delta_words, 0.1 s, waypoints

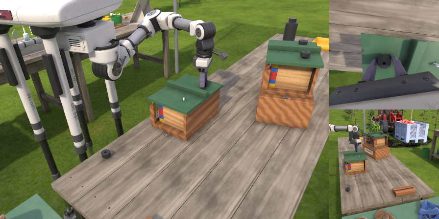R 148 500 1013, 0 100 0, -34 0 -94, 43. Base. Camera 672, -3 53 85, 100 5 0

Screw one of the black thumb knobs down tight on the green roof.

R right 1 away 1 ccw 42 B500499500
